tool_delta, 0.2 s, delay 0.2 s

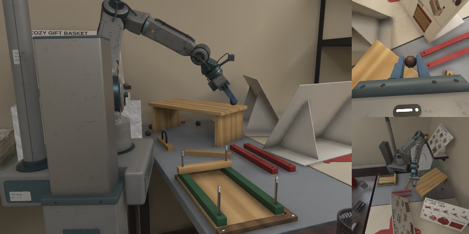R 229 154 1098, 60 80 9, 1 11 -99, 26. Base. Camera 350, 0 20 98, 100 2 0

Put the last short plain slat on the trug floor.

R460592525481502524474
